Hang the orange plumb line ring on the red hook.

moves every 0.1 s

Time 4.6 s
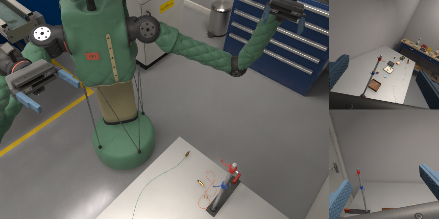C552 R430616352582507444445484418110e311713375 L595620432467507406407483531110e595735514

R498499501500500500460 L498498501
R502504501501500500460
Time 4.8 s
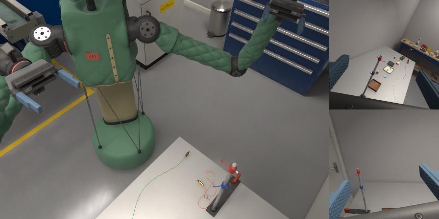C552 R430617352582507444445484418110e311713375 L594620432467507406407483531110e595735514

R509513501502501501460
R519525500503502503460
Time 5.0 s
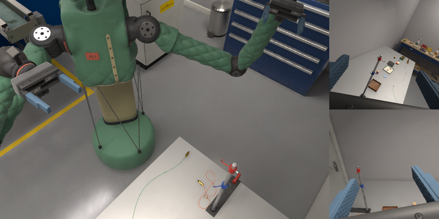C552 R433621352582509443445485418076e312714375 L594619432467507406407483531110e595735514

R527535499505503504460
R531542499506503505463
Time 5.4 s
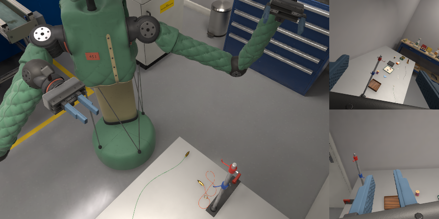C552 R447639351578520441442488419032e320720374 L595620432467507406407483531110e595735514

R531543500507504505500
R531542500507504505500
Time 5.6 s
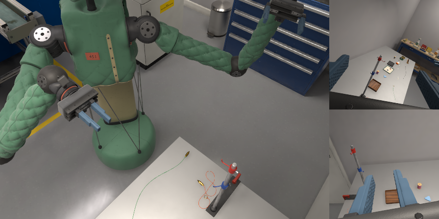C552 R455649350575526440440490421032e325723374 L594620432467507406407483531110e595735514

R531542499506503504500
R531542499506503504500
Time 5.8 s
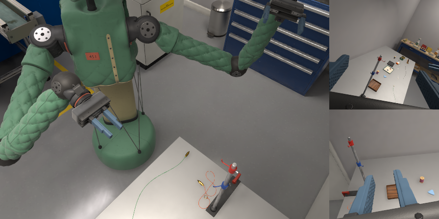C552 R461658350573531439439491422032e330726374 L595620432467507406407483531110e595735514

R531544499507503505500
R532543500506503505500
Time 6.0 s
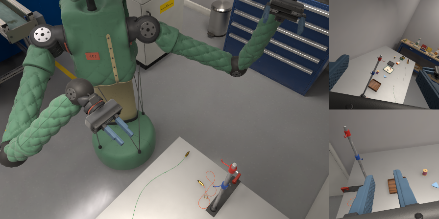C552 R469668349570537439437493423032e335730375 L595620432467507406407483531110e595735514

R531542500506503505500
R531543500507504505500
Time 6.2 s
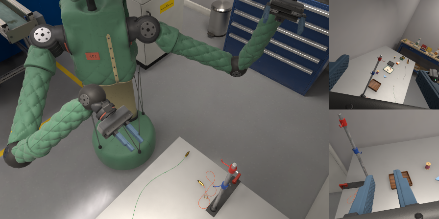C552 R476677349568542439436494424032e340733375 L595620432467507406407483531110e595735514

R532543500507504505500
R531542500506503505500
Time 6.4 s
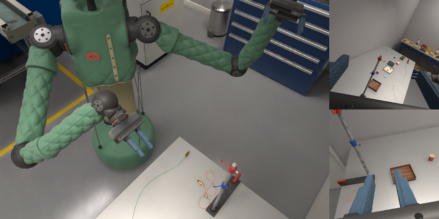C552 R483687349564548440434495425032e346736376 L595620432467507406407483531110e595735514

R531542499506503505500
R531543500506503504500
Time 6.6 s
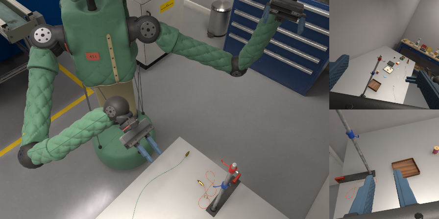C552 R490696349561553441432496427032e352738377 L595620432467507406407483531110e595735514

R531543500506503504500
R531542500506503505500
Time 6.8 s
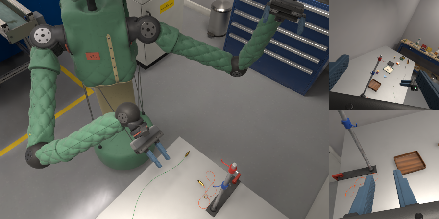C552 R497706348558557442431497428032e358742379 L595620432467507406407483531110e595735514

R531540500506503505500
R531541500506504505500
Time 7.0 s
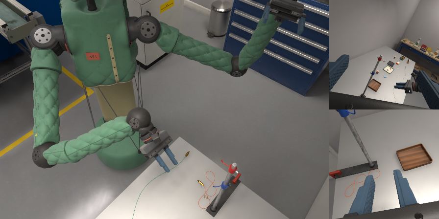C552 R504715348554562443429498430032e364744380 L595620432467507406407483531110e595735514

R531542500506504504500
R531542501506503504500
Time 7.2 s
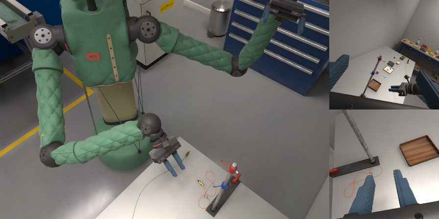C552 R511725348550566445427499432032e370746382 L595620432467507406407483531110e595735514

R531542501506503505500e526493501
R530541500506503505500e526489500
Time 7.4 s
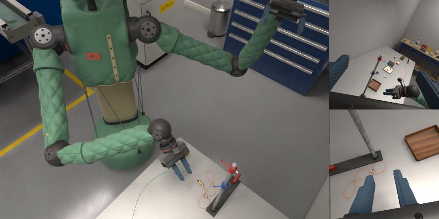C552 R519734348546571447425498433032e376745383 L595620432467507406407483531110e595735514

R530540499506503504500e530493503
R531541501507503504500e531489502
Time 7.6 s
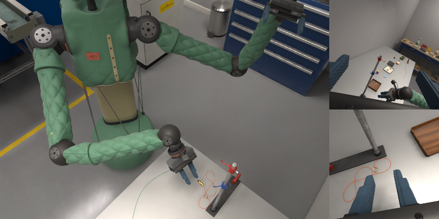C552 R526744348543575449424499435032e381744383 L594620432467507406407483531110e595735514

R530540500506503505500e534490504
R526533500505503504500e533497509
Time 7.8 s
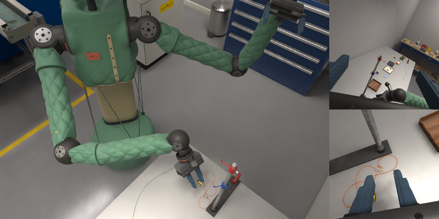C552 R532753347538579452422499437032e387741383 L595620432467507406407483531110e595735514

R521528501504502503500
R511514501502501501500
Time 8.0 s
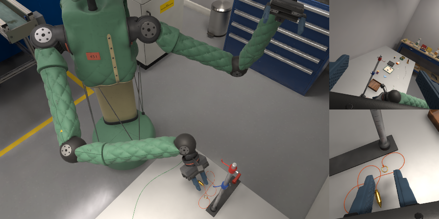C552 R536758347536581453422499438032e392741385 L595620432467507406407483531110e595735514

R503505501
hold
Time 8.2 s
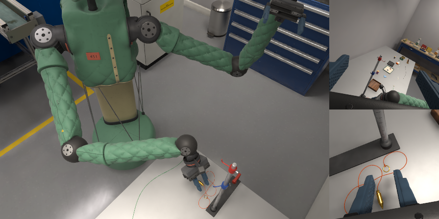C552 R537759347536581453422500438032e393742386 L594620432467507406407483531110e595735514

R498497500500500500500
R499498501500500500497
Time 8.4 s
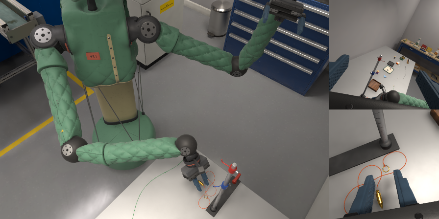C552 R537759347536581454422500438032e393742386 L594619432467507406406483531110e595735514

R501501499
R503506496
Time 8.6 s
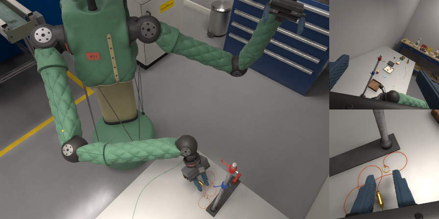C552 R537760347536581454422500438029e394742386 L595620432467507406407483531110e595735514

R506511492e511493500
R509516489501500500500e512486497
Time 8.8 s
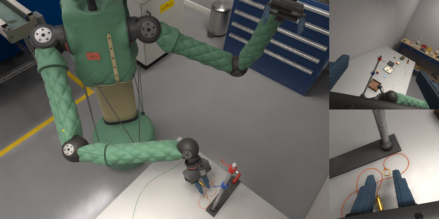C552 R539763345536581454421500438029e395741386 L595620432467507406407483531110e595735514

R509517487e514489500
R507515490
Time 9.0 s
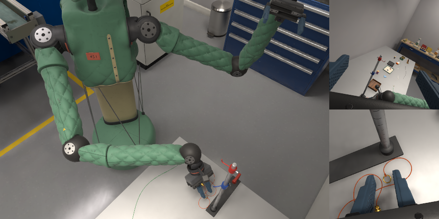C552 R541767342536581454421500438029e396738385 L595620432467507406407483531110e595735514

R504512495
R500510499
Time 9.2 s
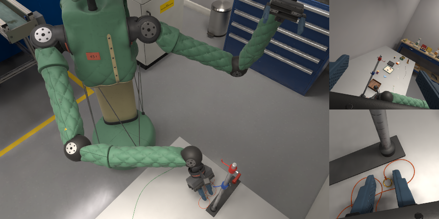C552 R542770341536581454422500438029e397739386 L595620432467507406407483531110e595735514

R499506500
R499504500
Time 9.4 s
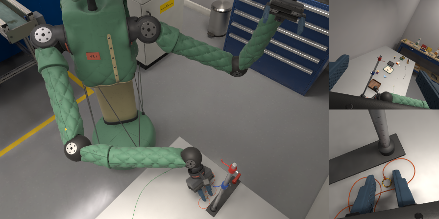C552 R542772341536581454422500438029e397740386 L594620432467507406407483531110e595735514

R499502501
hold
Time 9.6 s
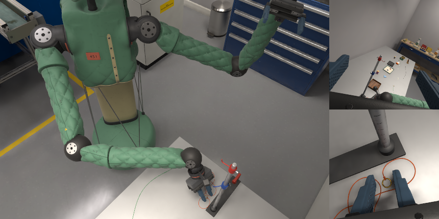C552 R542772341536581454422500438029e397740387 L594620432467507406407483531110e595735514

hold
R499499501500500500497
R499499501500500500496
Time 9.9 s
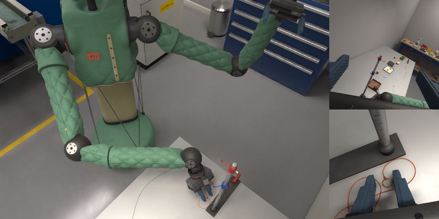C552 R542772341536581454422500438025e397740387 L594620432467507406407483531110e595735514

hold
R498499501500500500497
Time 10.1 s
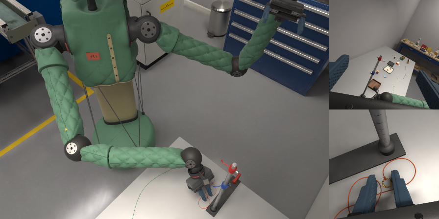C552 R542772341536581454422500438022e397740387 L595620432467507406407483531110e595735514

hold
R498499501500500500497
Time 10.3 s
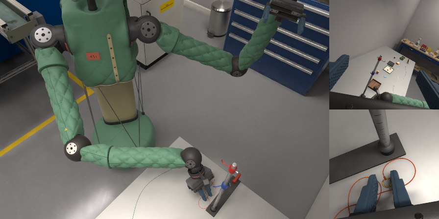C552 R542772341536581454422500438019e397740386 L595620432467507406407483531110e595735514

hold
R499499501500500500497
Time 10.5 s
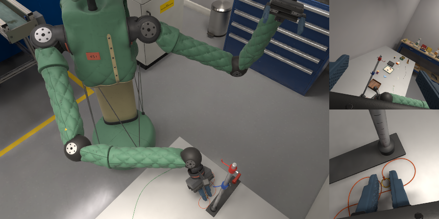C552 R542772341536581454422500438016e397740386 L595620432467507406407483531110e595735514

hold
R499499501501500500497
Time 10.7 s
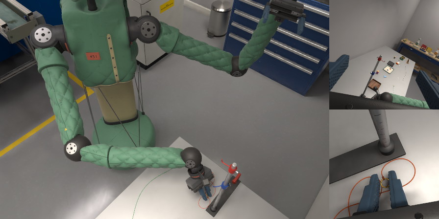C552 R542772341536581454422500438016e397740387 L594620432467507406407483531110e595735514

hold
hold
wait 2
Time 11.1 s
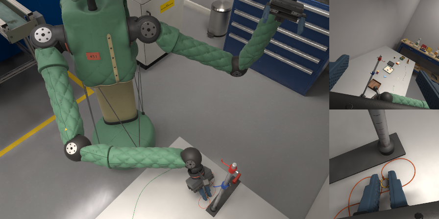C552 R542772341536581455422500438016e397740387 L594620432467507406407483531110e595735514

R497492502
R496484504499500500500
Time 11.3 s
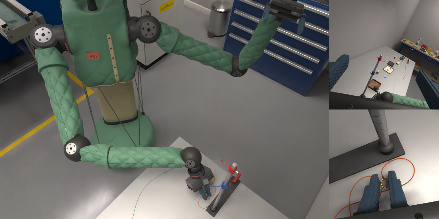C552 R541771341536581454422500438015e397740386 L595620432467507406407483531110e595735514

R496472505498496501500
R497464505497491502500
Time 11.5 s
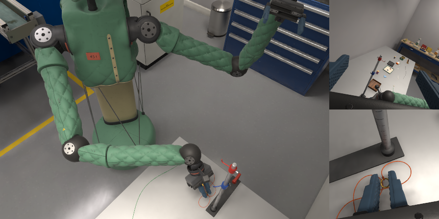C552 R541765342537581454424498435015e396738385 L595620432467507406407483531110e595735514

R498458504495487503500
R498459504494485504500
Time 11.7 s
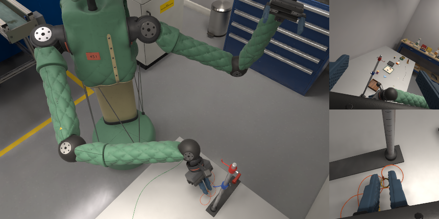C552 R541756343540580455432493427015e394733382 L594620432467507406407483531110e595735514

R499458504494484504500
R499459503494483503500
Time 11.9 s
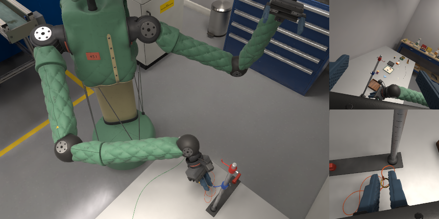C552 R541747344543579456441488420015e393727380 L594620432467507406407483531110e595735514

R499459503493483503500
R498460504493484504500
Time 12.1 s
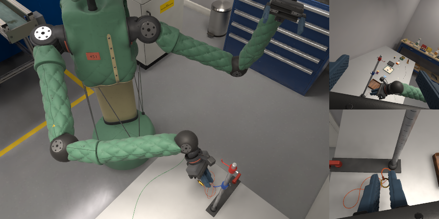C552 R541739344546578458452482414015e391722377 L594620432467507406407483531110e595735514

R499459504494484504500
R499459503494484503500
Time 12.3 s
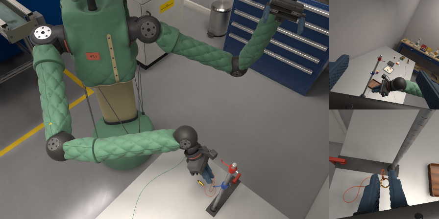C552 R541731345549577460463477410015e390716375 L594620432467507406407483531110e595735514

R498459503494484503500
R498459504494484504500
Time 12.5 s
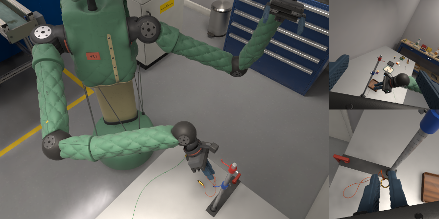C552 R540722345552577462475472407015e389710373 L594620432467507406407483531110e595735514

R498458504494484504500
R498459504494484504500
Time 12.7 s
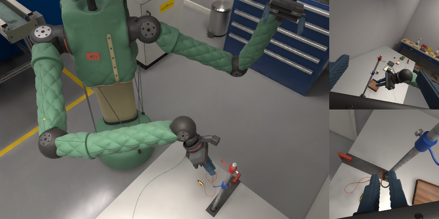C552 R540714346554577465487467407015e388704372 L594620432467507406407483531110e595735514

R498460504494483503500e505479498
R498459504493483503500e506480499
